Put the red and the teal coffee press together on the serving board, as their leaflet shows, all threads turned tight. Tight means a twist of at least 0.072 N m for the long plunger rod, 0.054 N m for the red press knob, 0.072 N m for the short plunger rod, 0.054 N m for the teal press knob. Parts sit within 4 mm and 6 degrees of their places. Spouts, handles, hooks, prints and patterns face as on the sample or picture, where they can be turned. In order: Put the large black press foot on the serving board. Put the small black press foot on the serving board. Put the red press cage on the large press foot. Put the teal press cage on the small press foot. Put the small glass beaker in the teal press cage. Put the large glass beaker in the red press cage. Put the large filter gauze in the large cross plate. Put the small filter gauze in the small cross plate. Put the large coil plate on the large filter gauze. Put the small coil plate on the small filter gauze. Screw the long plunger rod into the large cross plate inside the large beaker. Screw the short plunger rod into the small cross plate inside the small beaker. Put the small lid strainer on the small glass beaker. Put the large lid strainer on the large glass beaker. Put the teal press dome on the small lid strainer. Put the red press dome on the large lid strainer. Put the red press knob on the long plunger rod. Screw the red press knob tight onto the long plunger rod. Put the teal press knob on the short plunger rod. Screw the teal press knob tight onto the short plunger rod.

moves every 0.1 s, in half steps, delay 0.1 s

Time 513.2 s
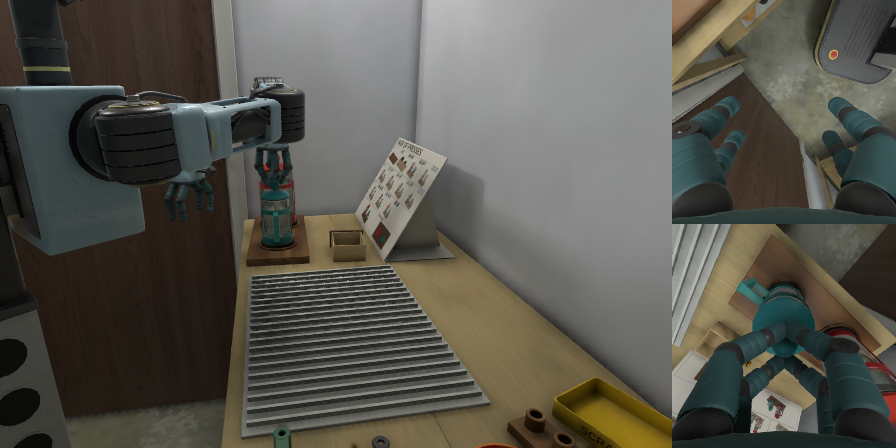C518 R461561522500600500435500576000t518497630i519506631m481505631r481495630e476515447 L406581521500600500456500410080t519548631i519452631m481452631r481548631e331524534

hold
hold
R500506496500502500500
hold
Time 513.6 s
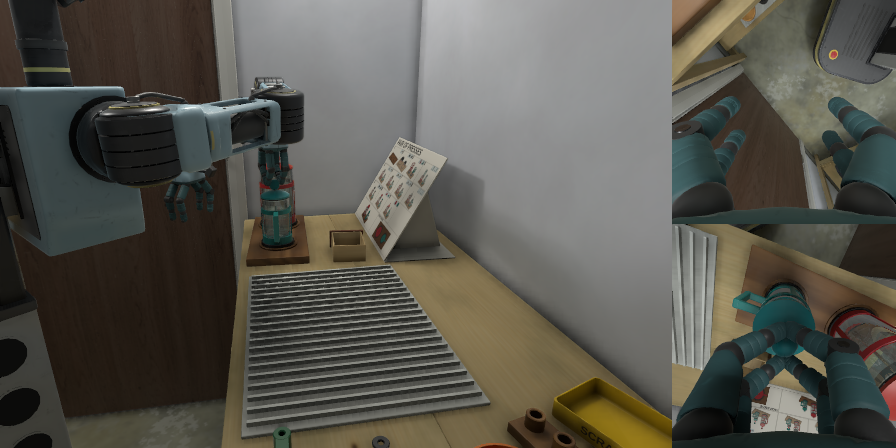C518 R461561522500600499454501589000t518497630i519506631m481505631r481495630e475515447 L406581521500600500456500410080t519548631i519452631m481452631r481548631e331524534

hold
R501506497
Rt500521487i500468476m500467475r500532476
Rt500508494i500482489m500482488r500517489
Rt500493500i500502498m500503498r500497498
Rt500488501i500510500m500511500r500489500
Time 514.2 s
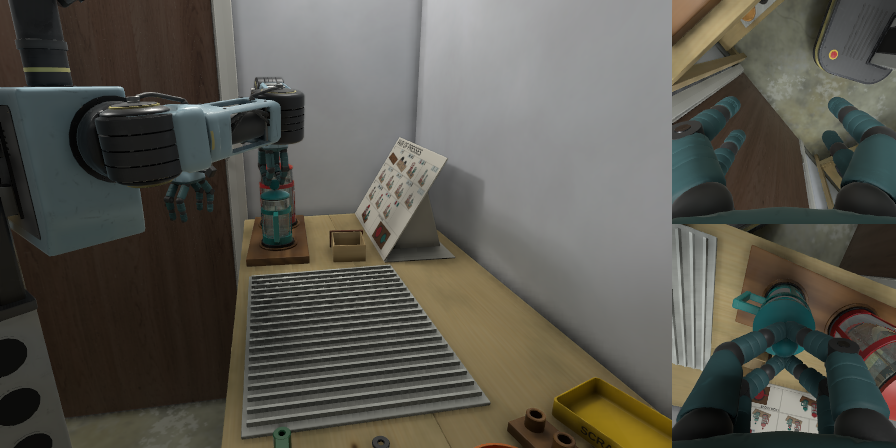C518 R461561522500600499454500589000t518496630i519506630m481505631r481495630e475515447 L406581521500600500456500410080t519548631i519452631m481452631r481548631e331524534

Ri500510501r500490501
Rt500493501i500510502m500510502
hold
Ri500502501m500502501
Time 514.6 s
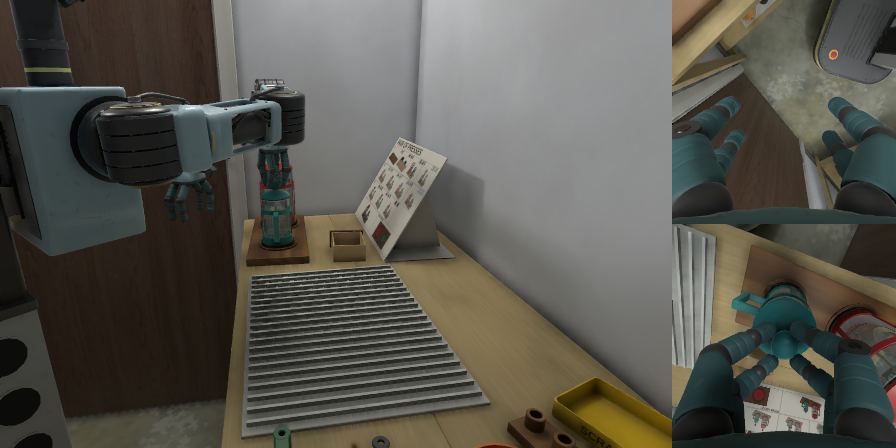C518 R461562522500600499454501589014t518485631i519515630m481514631r481486630e475515447 L406581521500600500456500410080t519548631i519452631m481452631r481548631e331524534

hold
Ri500499500
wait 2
R500498496502454499500
R500496496502406499500
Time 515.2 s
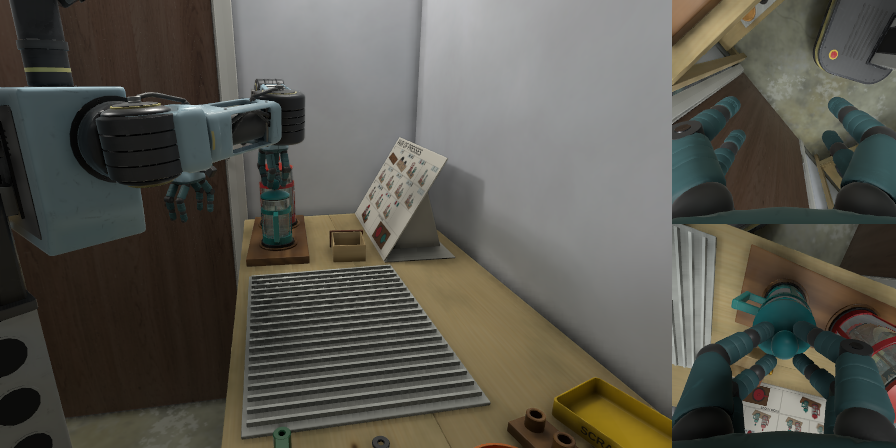C518 R461562522500600499453501588016t518484631i519516631m481517632r481485631e476515447 L406581521500600500456500410080t519548631i519452631m481452631r481548631e331524534

R500496496500372500500
R501498497500364500500
R501498497500362500500
R501500497500360500500
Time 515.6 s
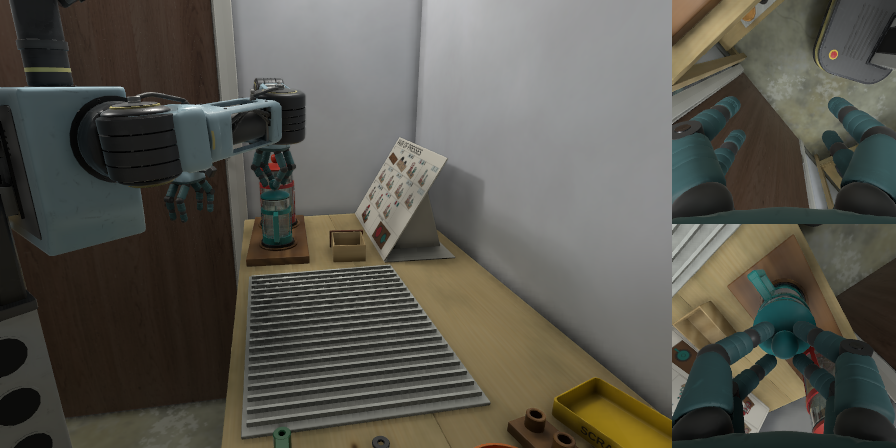C518 R461561522500600500406500534016t518484631i519516631m481517632r481485631e476515447 L406581521500600500456500410080t519548631i519452631m481452631r481548631e331524534

R500498496500360500500
R500500496500360500500
R500498496500360500500
R501500497500360500500
